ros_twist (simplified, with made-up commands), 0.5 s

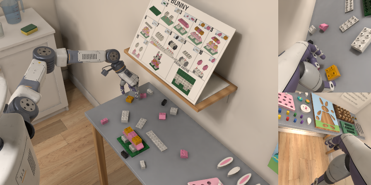R 444 -238 1027, 0 0 -100, 100 0 0, 96, tips 15 -12 123, 21 106 124, 4 106 125, -13 107 122, -28 104 102. L 474 608 850, 0 -1 -100, -87 49 0, 40, tips 15 -9 124, 15 -85 126, 7 -44 74, -10 -40 66, -22 -40 59. Base. Camera 449 -612 1944, 4 75 -66, 100 -6 0

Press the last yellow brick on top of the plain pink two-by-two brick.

right_twist: {linear: {x: 0.000, y: 0.000, z: 0.000}, angular: {x: 0.00, y: 0.00, z: 0.00}}
right_gripper: {position: 0.096}
right_thumb: {thumb_x: 0.000, thumb_y: 0.000, thumb_z: 0.000}
right_index: {index_x: 0.000, index_y: 0.000, index_z: 0.000}
right_middle: {middle_x: 0.000, middle_y: 0.000, middle_z: 0.000}
right_ring: {ring_x: 0.000, ring_y: 0.000, ring_z: 0.000}
right_little: {little_x: 0.000, little_y: 0.000, little_z: 0.000}
left_twist: {linear: {x: -0.001, y: 0.007, z: -0.024}, angular: {x: 0.00, y: 0.00, z: -0.02}}
left_gripper: {position: 0.032}
left_thumb: {thumb_x: 0.000, thumb_y: -0.019, thumb_z: 0.000}
left_index: {index_x: 0.000, index_y: 0.019, index_z: 0.000}
left_middle: {middle_x: 0.000, middle_y: 0.000, middle_z: 0.000}
left_ring: {ring_x: 0.000, ring_y: 0.000, ring_z: 0.000}
left_little: {little_x: 0.000, little_y: 0.000, little_z: 0.000}
cmd_vel: {linear: {x: 0.000, y: 0.000}, angular: {z: 0.000}}
